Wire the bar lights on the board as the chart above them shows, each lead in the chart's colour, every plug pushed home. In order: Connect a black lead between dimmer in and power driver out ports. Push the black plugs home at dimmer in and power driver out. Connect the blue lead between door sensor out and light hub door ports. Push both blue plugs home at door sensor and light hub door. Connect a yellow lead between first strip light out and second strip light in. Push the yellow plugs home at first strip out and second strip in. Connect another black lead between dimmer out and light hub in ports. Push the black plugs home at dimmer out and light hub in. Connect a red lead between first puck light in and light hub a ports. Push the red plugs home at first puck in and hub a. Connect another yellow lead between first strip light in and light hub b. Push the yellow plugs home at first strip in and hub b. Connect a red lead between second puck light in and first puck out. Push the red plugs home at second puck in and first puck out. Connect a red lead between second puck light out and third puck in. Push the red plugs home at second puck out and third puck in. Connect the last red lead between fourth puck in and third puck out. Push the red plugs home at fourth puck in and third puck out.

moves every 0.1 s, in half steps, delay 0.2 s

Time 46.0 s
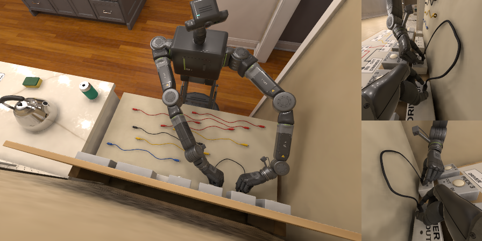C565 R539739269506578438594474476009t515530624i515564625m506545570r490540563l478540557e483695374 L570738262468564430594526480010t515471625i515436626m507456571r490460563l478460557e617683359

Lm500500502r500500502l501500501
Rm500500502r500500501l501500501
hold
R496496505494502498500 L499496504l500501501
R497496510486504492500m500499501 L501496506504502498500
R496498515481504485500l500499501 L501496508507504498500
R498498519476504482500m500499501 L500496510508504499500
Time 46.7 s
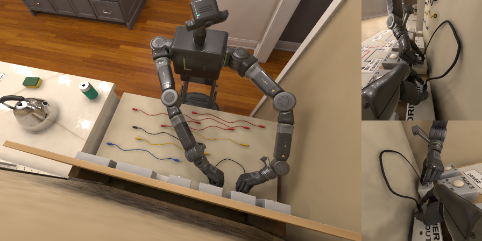C565 R539739269506577436593473476009t515530624i515564625m506545572r490540566l479540559e481696373 L571738262468564430594526480010t515471625i515436626m507456574r490460566l479461559e617683359

R499496517475504481500m500500501 L503498510508504499500
R502496514482502487500m500500501
hold
hold
Rt500503500i501497500 Lt500496500i500505500
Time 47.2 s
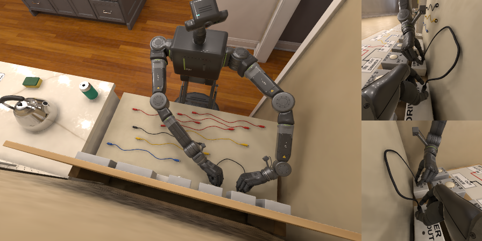C565 R539739271513564424588458479009t515530624i515564625m506544574r490540566l478539560e465702373 L571739263466568435594526478010t515471625i515436626m507456574r490460566l479461560e616682358

Rt500505500i501495500 Lt501494500i501507500
Rt500505500i501495500 Lt500494500i501507500
R498496506t500503500i500495500 Lt500494500i501507500
Rt499499500i500495500 Lt501492497i502510497
Rt500509497i501491497l500500499 Lt503475489i505526488m500500498r500500498l500499498
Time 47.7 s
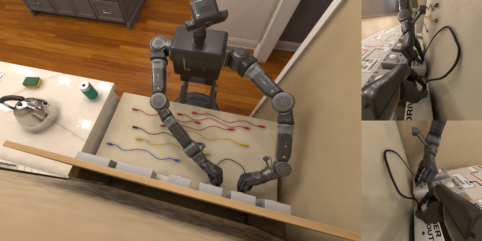C565 R539739271513564424588457479003t515533625i516559626m506544574r490540566l478539560e465702373 L571739263466568435594526478003t515466625i516441626m507456574r490460566l479461560e616682358

Rt503527489i505476488m500500497r500500498l501501498 Lt505461478i508538475m500500497r500500497l501500497
Rt506542478i508465478r500500497l501500497 Lt506457474i509540472m500500497l501500497
Rt507544475i509462475m500500497r500500497l501501497 Lt507457475i510541473m500500497r500500497l501499497
R496496505m500500497r500500497 L500494503m500500497r500500497l501500498
R493494502t506543475m500500497r500500497l501500498 L500494500t507459476i510542472m500500497l500500498
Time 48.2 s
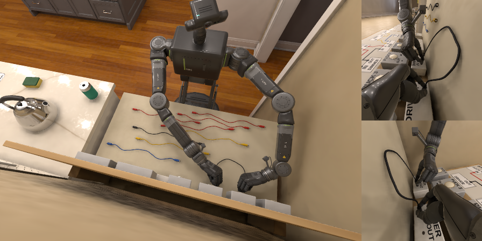C565 R539739271513564424588458479000t515535624i516556625m506544572r490540564l479539557e465702373 L571739263466568435594526478000t514464624i516443625m507456571r490460563l479461557e616682358

R490494497m500500497l500500498 L499494494m500500497r500500497l500500498
R488496493i509461474m500500497r500500497l500500498 L500496490
R487496488 L499496484m500500497r500499497l500499498
R485498483t506541476m500500497r500501497l500501498 L499496479
R485500481 L498496476m500500497l500499498
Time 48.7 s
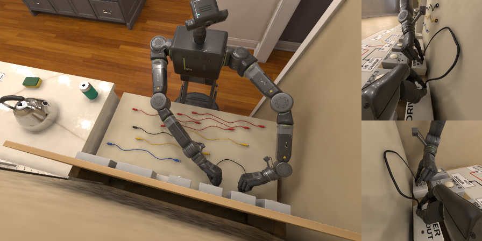C565 R539738270514564424588457480000t516536624i516557625m507544567r490540560l479540554e466705373 L572738263466568436594526478000t515463623i516443626m507456567r490460559l479460553e615683357

R485500481m500500497r500501498l500501498 L497498478m500499498r500499499
R483500482 L499498482
R485500486 L499498484t505462478m500499499r499499499l500499499
R491500496m500501499r500501499l500501499e488486496 L497500498i510545470r499499499
R496500505t501532484i506468482e476476492 L496502509t501471485i507536480
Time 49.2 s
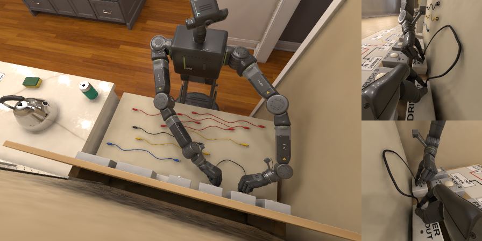C565 R538738269514564425588457481000t520537623i516557625m507544564r490541557l478541552e470707374 L572738261466568436594526477000t518460623i516441626m507455563r490459557l478459551e610685355

R498500506t500511496i502488496m499500500e482480494 L496502509t500489496i502513495r501500500l500501500
Rt501500500i500501500m500499501r500499501l500499501e492494497 L497500508t501500500i500499500
Rt501499500 Lt501500499i500498500
Rt501499500i500501500 Lt501500499i500498500
R498496503t500498500i500501500 Lt501501499i500498500
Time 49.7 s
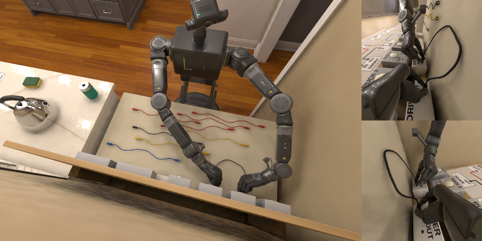C565 R538738270513564424588457480001t519535624i516559626m506544564r490541557l478541551e466704373 L571738261466568435594526478001t517463624i516440626m507455563r491458556l478459551e614683356

Rt500496499i500503499 Lt500504500i499495500m500500502r500501502l501500501
Ri499503499 Lt499506501i499496500m500502504r499501504l501502503
Rt500498500 Lt498505501i500498499m500502508l501501505
Rt498498501m500501503r500500503l501500502 Li500501500m500501504r499501506
Rt497499501m500500504l501498503 Li500501500l500500502
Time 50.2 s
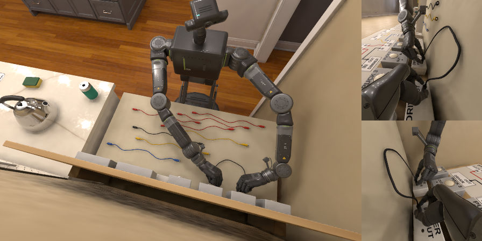C565 R538739269513564424588458479007t520531623i516563625m507544564r490541557l478541552e466704373 L571738262466568435594526478008t517469624i515435626m507456566r490459559l479460553e614683357

Rt496499501i500500501r500499503l501499505 Lt499500500m499500502r500500504l500500502
Rm500498505r500499505 Lr500500502
Rl500500503 Lr500500502l500500502
Rt499500500m500499504r500501503 Lm500500502l500500502
Rr500500502l500500502 Lm500500502
